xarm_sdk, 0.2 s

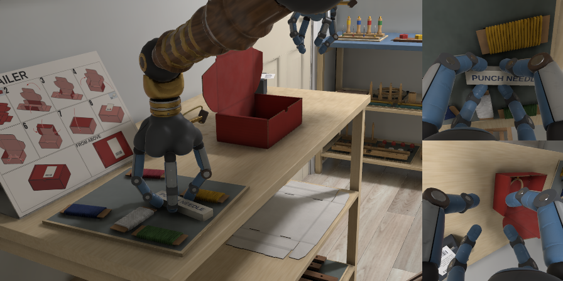R 490 -312 211, -4 57 -82, 66 63 41, 66, tips 0 -43 179, 43 -1 179, 0 43 179, -43 0 179. L 488 478 28, 0 0 -100, -80 -60 0, 39, tips 0 29 178, 29 3 177, -2 -29 177, -31 -3 178. Base. Camera -83 1254 485, 49 -81 -33, -86 -51 -5
right.set_servo_cartesian([490.1, -311.8, 210.8, 153.6, -23.8, 144.9])
right.set_gripper_position(286)
right.move_thumb(0.0, -42.5, 178.8)
right.move_index(42.9, -0.5, 179.1)
right.move_middle(0.3, 42.9, 178.9)
right.move_ring(-43.0, -0.2, 179.0)
left.set_servo_cartesian([487.6, 478.4, 27.6, -180.0, -0.1, -52.8])
left.set_gripper_position(169)
left.move_thumb(0.0, 29.5, 177.7)
left.move_index(28.6, 3.0, 177.0)
left.move_middle(-2.3, -29.0, 177.1)
left.move_ring(-30.5, -2.8, 177.5)
base.move(0.0, 0.0, 0.0)

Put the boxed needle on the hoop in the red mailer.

right.set_servo_cartesian([489.9, -311.9, 210.8, 153.6, -23.8, 144.9])
right.set_gripper_position(287)
right.move_thumb(0.0, -42.4, 178.8)
right.move_index(42.6, -0.6, 179.0)
right.move_middle(0.3, 43.1, 179.0)
right.move_ring(-43.0, -0.3, 179.1)
left.set_servo_cartesian([488.5, 478.5, 33.9, -180.0, -0.1, -52.8])
left.set_gripper_position(104)
left.move_thumb(0.0, 23.3, 175.2)
left.move_index(19.6, -1.7, 173.4)
left.move_middle(0.5, -19.9, 173.1)
left.move_ring(-19.5, 2.2, 172.5)
base.move(0.0, 0.1, 0.0)
